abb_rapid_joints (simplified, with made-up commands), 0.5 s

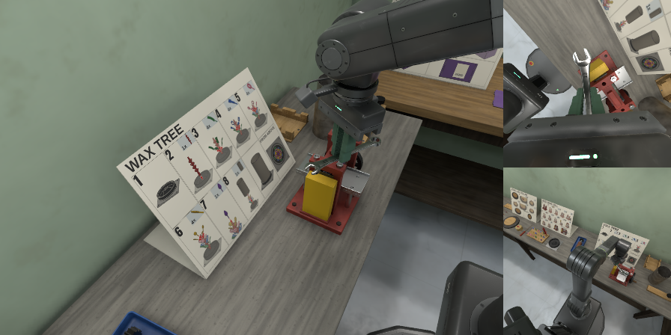R joints 5 18 98 0 64 116, 438 -100 232, 0 0 -100, 85 -52 0, 13. Torso joints 454. Camera 326 355 626, 42 -59 -69, -84 -54 -5
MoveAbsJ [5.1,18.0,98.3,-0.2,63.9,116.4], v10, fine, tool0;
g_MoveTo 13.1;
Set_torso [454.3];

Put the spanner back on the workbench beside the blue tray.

MoveAbsJ [-11.6,21.3,93.9,-0.2,64.9,127.4], v300, fine, tool0;
g_MoveTo 0.0;
